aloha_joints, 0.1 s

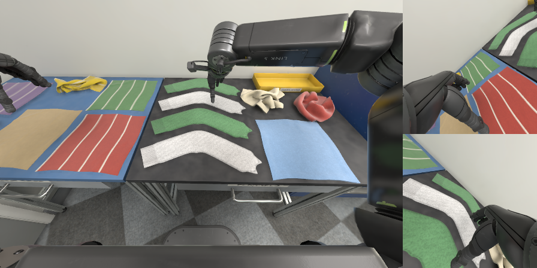R joints 119 24 -109 97 -101 69 -104, 567 -39 911, 0 0 -100, 100 0 0, 81, tips 13 -10 103, 18 89 104, 3 90 105, -11 90 102, -24 88 86. L joints 31 114 -6 115 108 -69 22, 402 403 1012, 0 0 -100, -100 0 0, 81, tips 13 10 103, 18 -89 104, 3 -90 105, -11 -90 102, -24 -88 86. Torso joints 528. Base. Head 0 50. Camera 130 1 1193, 64 0 -77, 0 -100 0
[0.534, 1.996, -0.112, 2.011, 1.878, -1.197, 0.382, 1.00, 0.013, 0.010, 0.103, 0.018, -0.089, 0.104, 0.003, -0.090, 0.105, -0.011, -0.090, 0.102, -0.024, -0.088, 0.086, 2.077, 0.414, -1.902, 1.693, -1.756, 1.207, -1.808, 1.00, 0.013, -0.010, 0.103, 0.018, 0.089, 0.104, 0.003, 0.090, 0.105, -0.011, 0.090, 0.102, -0.024, 0.088, 0.086, 0.528, 0.000, 0.000, 0.000, -0.001, 0.874]

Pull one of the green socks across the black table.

[0.580, 1.967, -0.171, 1.999, 1.867, -1.178, 0.409, 1.00, 0.013, 0.010, 0.103, 0.018, -0.089, 0.104, 0.003, -0.090, 0.105, -0.011, -0.090, 0.102, -0.024, -0.088, 0.086, 2.077, 0.413, -1.902, 1.692, -1.756, 1.207, -1.808, 1.00, 0.013, -0.010, 0.103, 0.018, 0.089, 0.104, 0.003, 0.090, 0.105, -0.011, 0.090, 0.102, -0.024, 0.088, 0.086, 0.528, 0.000, 0.000, 0.000, 0.001, 0.874]
